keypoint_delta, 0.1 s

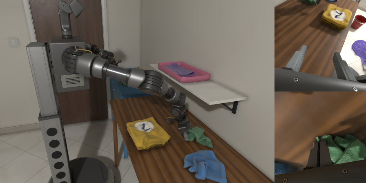R 313 682 909, 35 94 -2, 24 -7 97, 3. L -119 466 1375, 49 57 -65, -80 1 -60, 60. Base. Camera 699, 0 38 93, 100 -1 0

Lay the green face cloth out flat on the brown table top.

R499501499500501495502500504 L501500499499500501499500501 B500500500
